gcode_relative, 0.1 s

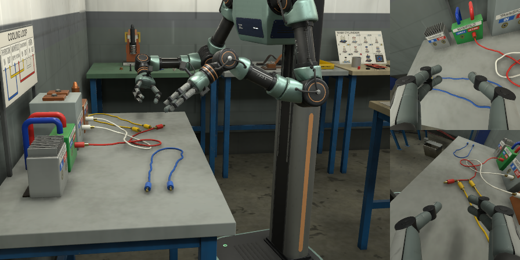R 471 -239 90, 8 84 -54, 96 8 26, 49, tips 0 -34 145, 12 32 147, -12 32 147. L 523 296 179, 81 10 -57, -15 -92 -37, 49, tips 0 34 145, 12 -33 146, -12 -32 146. Base. Camera 875 1597 487, -31 -91 -27, -95 32 1

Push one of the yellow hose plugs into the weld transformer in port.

T1 G91 G1 X0.0 Y0.0 Z0.0 A0.0 B0.0 C0.0 S49.1
T2 G91 G1 X0.4 Y0.3 Z-0.3 A0.0 B0.0 C0.0 S49.1
M100 (base) 4.4 -3.3 2.7
